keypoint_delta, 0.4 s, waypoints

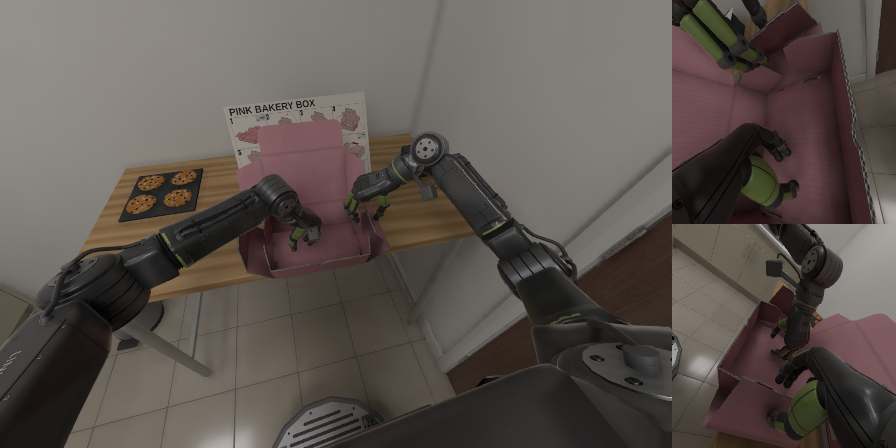R 71 459 445, -8 100 6, -100 -8 -3, 36, tips 15 14 124, 24 64 125, 7 66 124, -10 41 60, -22 40 55. L -93 537 417, -29 96 -7, -66 -25 -70, 34, tips 15 -22 124, 24 -71 125, 6 -71 125, -10 -40 66, -21 -39 59. Base. Head -17 48. Camera 1422, 0 74 67, 100 0 0

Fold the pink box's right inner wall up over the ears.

R539500500430502502430466502t500500500i499504501m500501500r500498504l501498503 L501509500489496489505504506t500500500i504476500m500500500r500500499l500500500 B500500500
